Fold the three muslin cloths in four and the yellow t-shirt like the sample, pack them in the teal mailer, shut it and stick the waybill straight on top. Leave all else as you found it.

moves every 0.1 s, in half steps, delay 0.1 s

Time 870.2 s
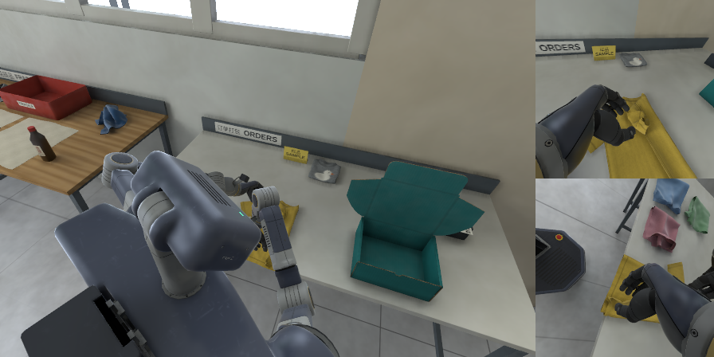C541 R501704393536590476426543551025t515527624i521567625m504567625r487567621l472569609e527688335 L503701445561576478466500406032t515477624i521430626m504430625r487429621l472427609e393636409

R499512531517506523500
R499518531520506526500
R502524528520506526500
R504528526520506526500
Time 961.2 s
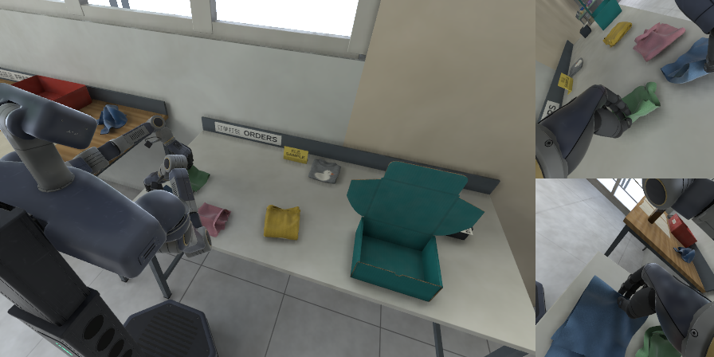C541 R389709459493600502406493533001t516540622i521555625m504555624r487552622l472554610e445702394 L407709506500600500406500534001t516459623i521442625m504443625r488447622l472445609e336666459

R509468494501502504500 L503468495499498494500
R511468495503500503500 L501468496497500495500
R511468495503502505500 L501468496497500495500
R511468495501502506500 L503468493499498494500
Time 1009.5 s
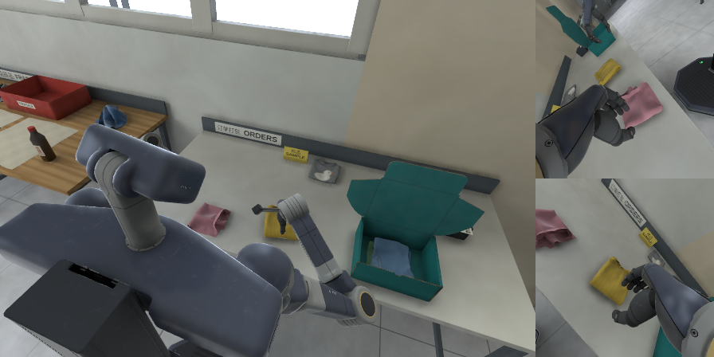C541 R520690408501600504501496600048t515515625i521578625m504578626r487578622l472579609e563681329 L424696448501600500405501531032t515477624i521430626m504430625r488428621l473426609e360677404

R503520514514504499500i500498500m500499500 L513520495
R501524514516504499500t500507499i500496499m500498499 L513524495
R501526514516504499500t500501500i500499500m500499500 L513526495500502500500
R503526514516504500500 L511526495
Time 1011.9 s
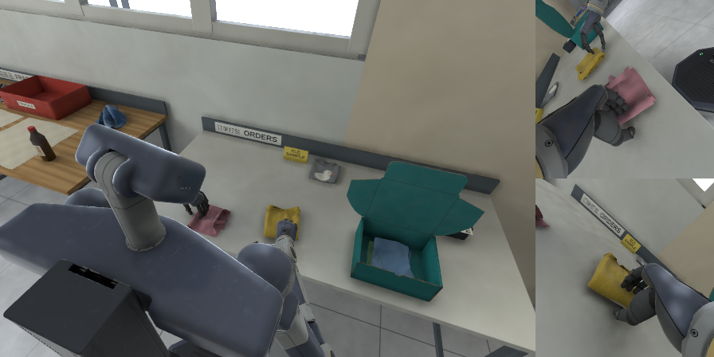C541 R522723419506591542512458590042t515519624i521575625m504575625r487576622l472578609e540699300 L430725447501600500406501534032t515477624i521430625m504430625r488428621l473426609e366688397

Li500499500
Lm500499500
Rt500499500
Lm500499501
hold
Li500499500
Rt500506500i500494500m500494500r500494500l500494500 Lt500495500i500504500m500504500r500505500l500504500
R500500500t500502500i500497500m500498500r500493500 Lm500505500
R500502502t500506499i500497499m500498499l500494500 Li500504500l500504500
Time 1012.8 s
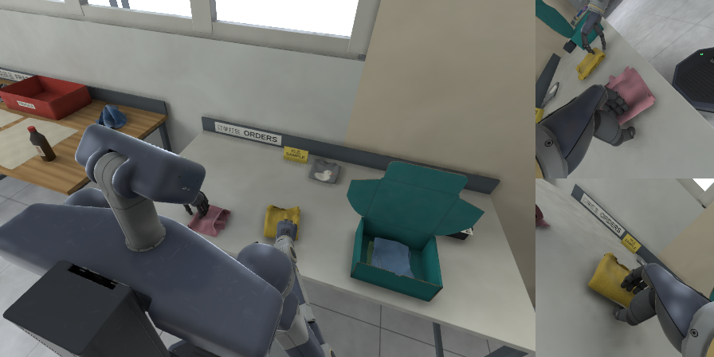C541 R522723419506591542512458590040t515519624i521574625m504575626r487575622l472577609e540699300 L430725447501600500406501534031t515477624i521430625m504430625r488429621l473427609e366689397

R499500504t500509498i500496499m500497499r500494500l500495500 Lt500496500i500504500m500504500r500504500l499505500
R499500504t500504500i500495500m500495500r500495500l500495500 Lt500499500i500501500m501500500r500505500l499506500
Ri500497501l500496500 Lt500501500m500500501r500502500l500503500
R500500502t500501501i500497500m500496500 Lt500499500i500501500m500500501r500504500l500504500
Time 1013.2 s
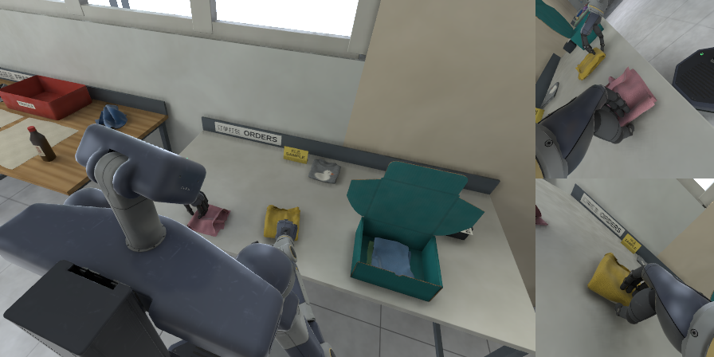C541 R522723420506591542512458590026t515527624i521568625m504569625r487566622l472568609e539700301 L431725447501600500406501534022t515471624i521434625m504435625r488436621l472434609e366689397

R500502502t500499500i500501500m499500500r500497500l500497500 Lt501494499i500503500m500502500
R500502502t500504499i500497499m500499499r500497500l500497500 Lt500497500r500499500l500499500
R498500502t500508498i500495499m500498499r500497500l500497500 Lt500497500i500501500r500502500l500502500
R499500504i500495499 Lt500494498i500503499m500502499r500503500
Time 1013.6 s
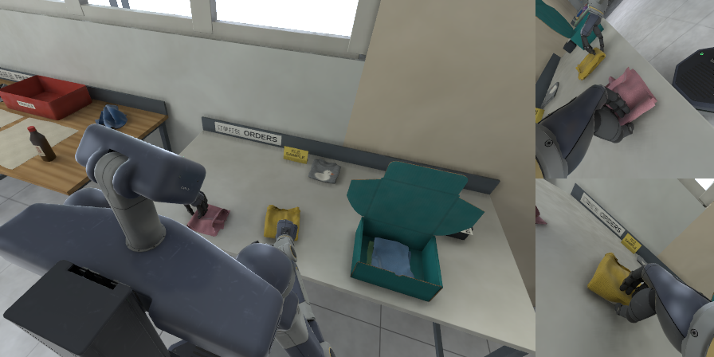C541 R522723421506591542512458590024t515528624i521566625m504567625r487563622l473565609e539700302 L431725447501600500406501534017t515468624i521436625m504437625r488438621l472436609e366689397

R501502504m500498500 Li500504499m500503499l500504500
R500502502r500499500l500499500
R500500502i500499500m500499500r500499500
R500500502t500502500i500498500m500499500r500498500l500499500
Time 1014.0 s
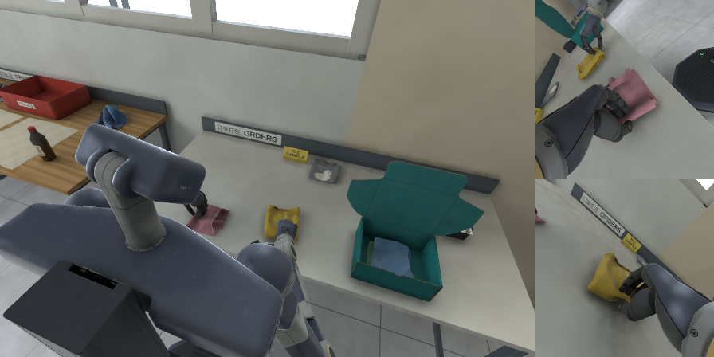C541 R522724422506591542512458590015t515535622i521563624m504565624r487562622l473564609e539700302 L431725447501600500406501534011t515465623i521437625m504439624r488441622l473439609e366689397

Rm500498500l500499500
Rl500499500
Ri500498500r500499500l500498500
Ri500499500m500499500r500498500
Rt500499500
Rt500498501i500501501l500499500
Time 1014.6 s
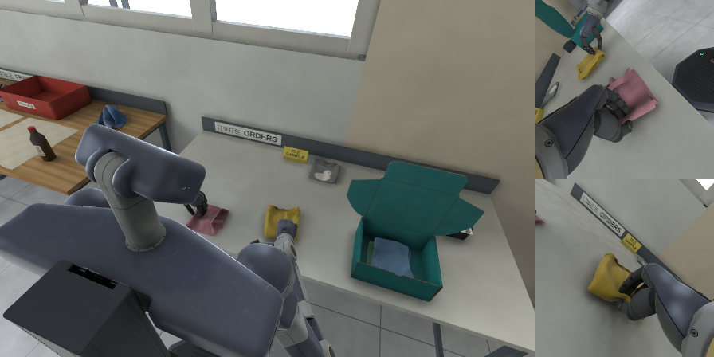C541 R522724422506591542512458590012t515536623i521561625m504564624r487560622l473561609e539700303 L431725447501600500406501534011t515465623i521437625m504439624r488441621l473440609e366689397

Rt500497501 Li500502500
hold
Rm500499501r500499499l500499500
Rt500502499i500498499 Lt501496499i500503499
Rt500507499i500496499m500497500
R500502500t501508498i500496499r500499500 Lt501495499
hold
Rt500505499i500497499m500497499r500498500l500498500
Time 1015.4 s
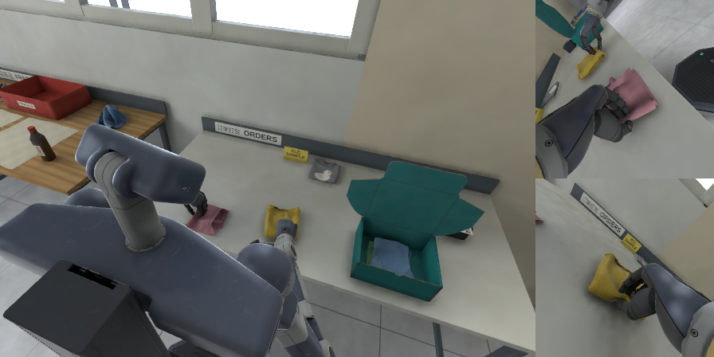C541 R523724422506591542512458590009t516537623i521559625m504562625r487558621l473560609e539700303 L430725447501600500406501534011t515464623i521438624m504439624r488441621l473440609e366689397

Lm500501500
R500502500
Rt500504499i500497499r500498500
Lr500501500
Rm500497499
R500502500l500499500
hold
Ri499496500
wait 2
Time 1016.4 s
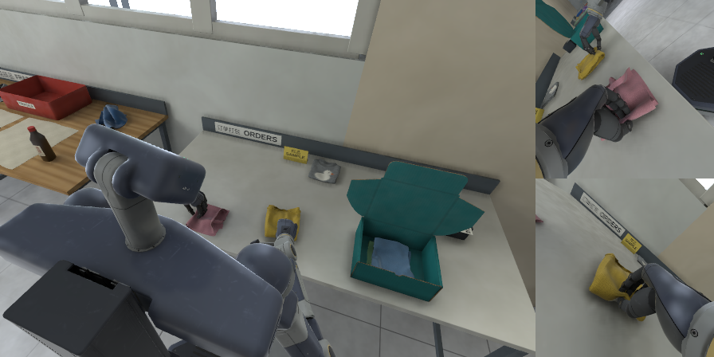C541 R523724423506591542512458590005t516539623i521558625m504560625r487556622l473557609e539700303 L430725447501600500406501534010t515464623i521438624m504439624r488442621l473440609e366689397

Rt500505499i500496499m500497500r500498500l499499500
hold
L500502498
R500500498t500506498i500495498m500496499r500498500l500499500 L500500498
R500496498 L500496500i500503500m500501500l500501500
R500492498l500499500 L500492500m500501500
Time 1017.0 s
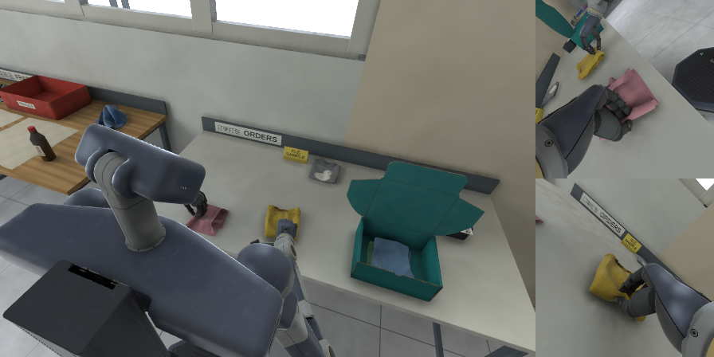C541 R522724422506591542512458590004t516539623i521557625m504559625r487554622l472556609e539701303 L430725447501600500406501534008t516462622i521439624m504439624r488442621l473440609e366689397

R500490498 L500488498
R500488498 L501486496t500498500i500502500m500502500r500501500l500501500
R500488498 L502488498
R500490498 L500492498l500501500
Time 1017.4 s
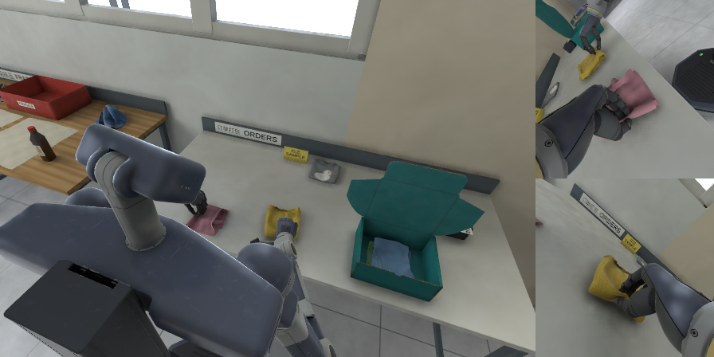C541 R522722422506591542512458590003t515540623i521557625m504558625r487553622l472555609e540700303 L431723447500600500406500534004t516460622i521441624m504441624r488442621l473441609e366688397

R500492500 L500492498t500498500i500502500m500502500r500502500l500502500
R500490502 L502490498
R500484502498500500500 L503488497i500502499
R501480504496500501500 L505482497t500497499i500503499m500502500r500502500l500502500
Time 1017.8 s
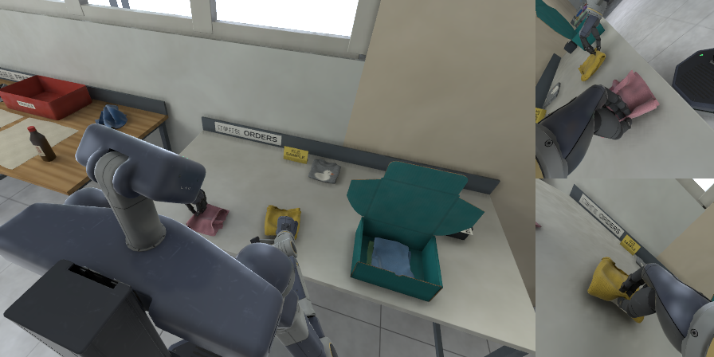C541 R523720423506591541512458590003t515540623i521557625m504557625r487553622l472555609e541700305 L431721447500600500406500534001t516459622i521442625m504443624r488444622l473443609e366687398

R501474506496500501500 L507476496
R502468508496498501500 L507474494
R502466508494498499500 L507472494
R502466508494500499500 L507470496t500496499r500501500
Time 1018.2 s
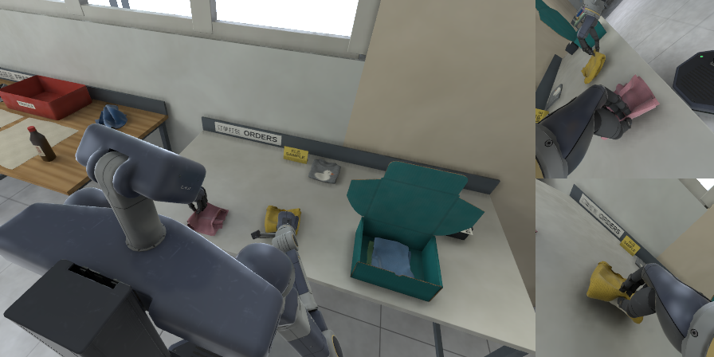C541 R523714425505592538511462592003t515540623i521557625m504557625r487553622l472555609e545699311 L432716446500600500406500534001t516459622i521443625m504443625r488446622l473444609e366686400

R499466506496500501500 L505470497
R499464506496500501500 L505470495m500502499
R501464506494500501500 L505470495i499503499l500501500
R501466504494498501500 L503470497500500498500
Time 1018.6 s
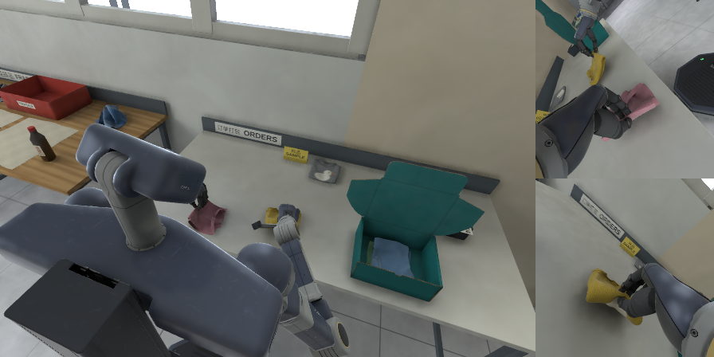C541 R523706426504594534511466593002t515540623i521557625m504557625r487553622l472555609e549696319 L434710446500600500406500534001t516459622i521443625m504443625r488446622l473444609e366684402

R501466504496498499500 L503470497497500497500e496486511
R501464506496498499500 L503470497497498495500e496488509
R499464504496498501500 L503470497499498494500
R499466504496498501500 L503470497499500494500
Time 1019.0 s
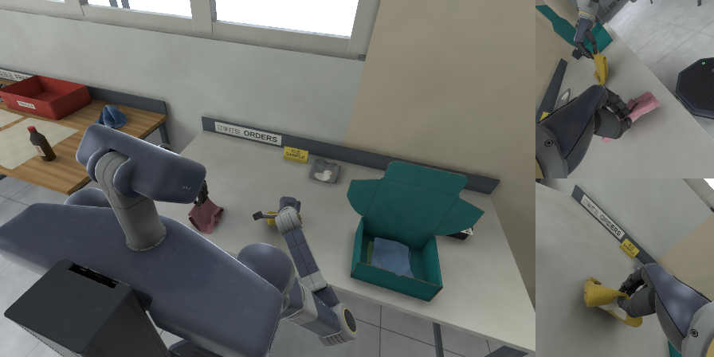C541 R523699428504595530510470595002t515540623i521557625m504557625r487553622l472555609e555691326 L435703446503600499406504533001t516459622i520442625m504444625r488447622l473445609e365682404

R501464504496498501500 L503470497499500496500
R501464504496498501500e525466531 L502470498499498496500
R501466504496498501500e523466530 L502470498499498494500
R503466503494498501500 L502470498497498495500
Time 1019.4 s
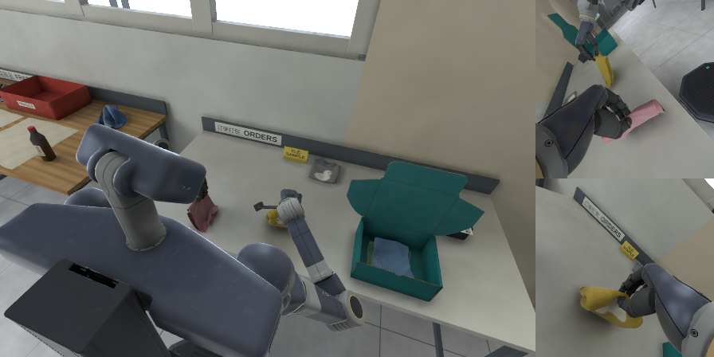C541 R523691429503596527509473596002t515540623i521557625m504557625r487553622l472555609e560684332 L435697445507600498406507533001t516459622i520442625m504444625r488447622l473445609e365680405

R500464502494498499500 L502470498497498495500
R500464502496498499500 L502470500
R500466502496498501500 L502470500499500496500
R500470500496498501500 L500474498499500494500
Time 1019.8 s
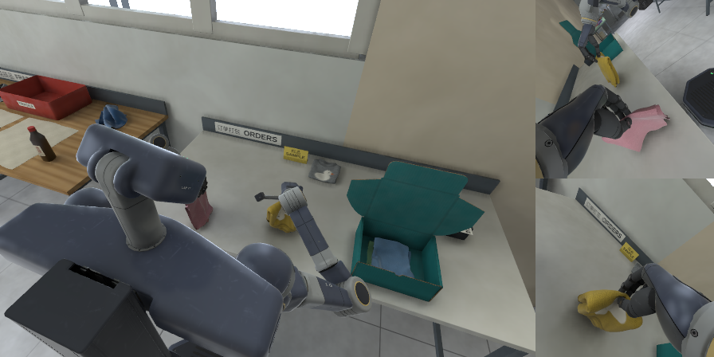C541 R523684430502597523507477597002t515540623i521557625m504557625r487553622l472555609e563678338 L436690445510599496406511531001t516459622i520442625m504444625r488447622l473445609e365678407

R500476500 L500480498
R500482500498500500500 L500486498500498498500
R500488498498500500500 L500490498
hold
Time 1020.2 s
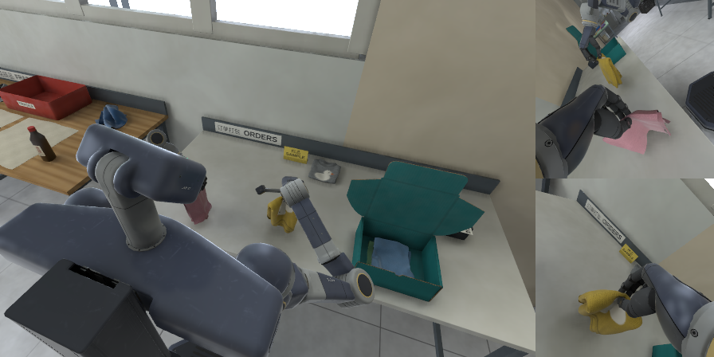C541 R524679430502598521507479598002t515540623i521557625m504557625r487553622l472555609e564675341 L436686445513599496406514531001t516459622i520442625m504444625r488447622l473445609e365677407

R500498498
hold
hold
hold
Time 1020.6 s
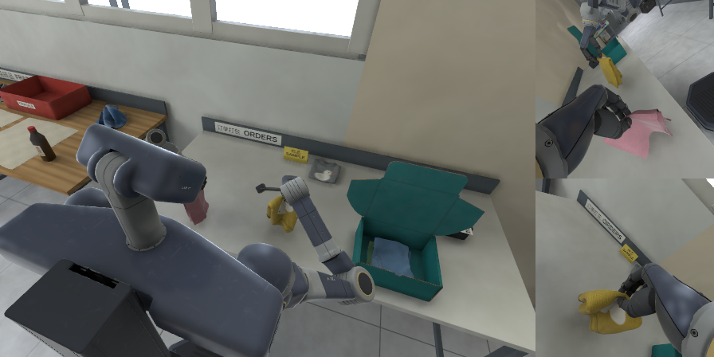C541 R523679430501598521507479598002t515540623i521557625m504557625r487553622l472555609e564675341 L436686445513599496406514530001t516459622i520442625m504444625r488447622l473445609e365677407

hold
hold
hold
hold
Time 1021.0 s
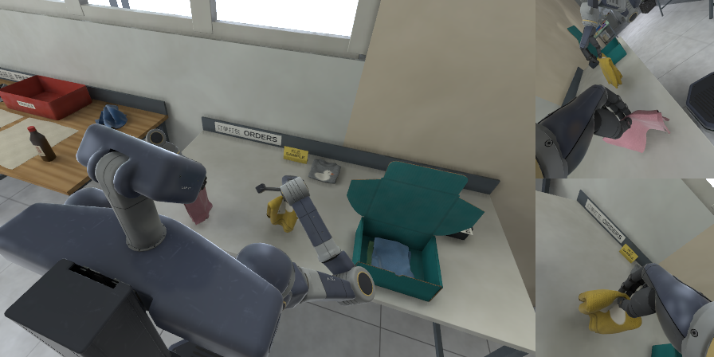C541 R523679430501598521507479598002t515540623i521557625m504557625r487553622l472555609e564675341 L436686445513599496406514530001t516459622i520442625m504444625r488447622l473445609e365677407

hold
hold
hold
hold
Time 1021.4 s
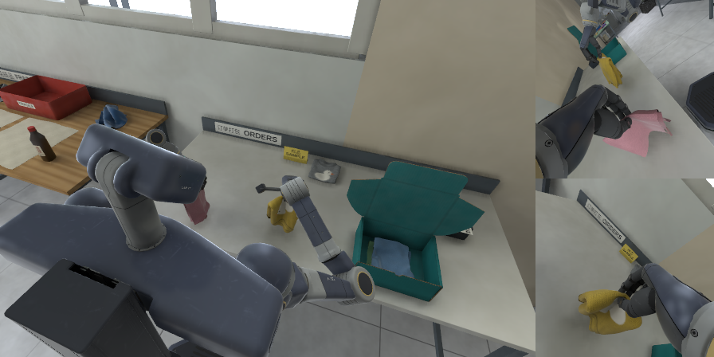C541 R523679430501598521507479598002t515540623i521557625m504557625r487553622l472555609e564675341 L436686445513599496406514530001t516459622i520442625m504444625r488447622l473445609e365677407

hold
hold
hold
hold
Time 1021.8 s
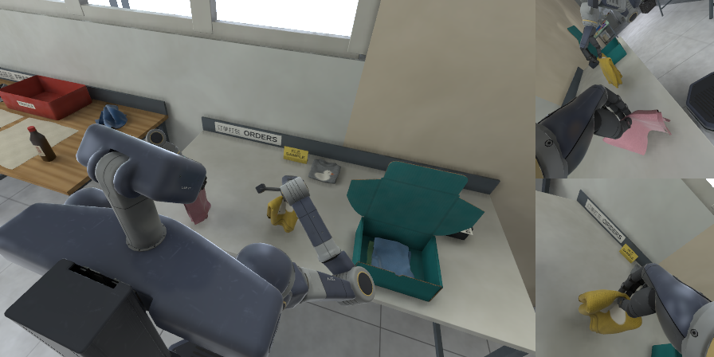C541 R523679430501598521507479598002t515540623i521557625m504557625r487553622l472555609e564675341 L436686445513599496406514530001t516459622i520442625m504444625r488447622l473445609e365677407

hold
hold
hold
hold
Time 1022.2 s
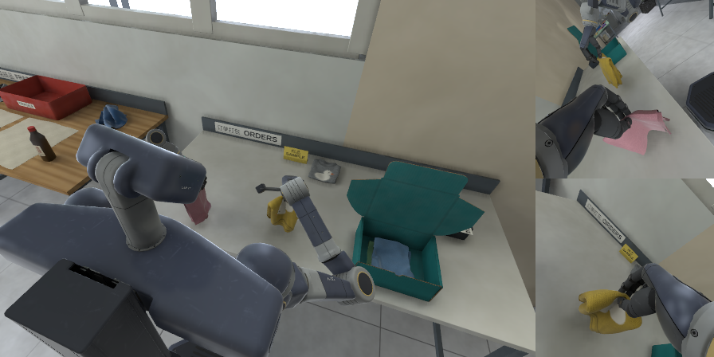C541 R523679430501598521507479598002t515540623i521557625m504557625r487553622l472555609e564675341 L436686445513599496406514530001t516459622i520442625m504444625r488447622l473445609e365677407

hold
hold
hold
hold
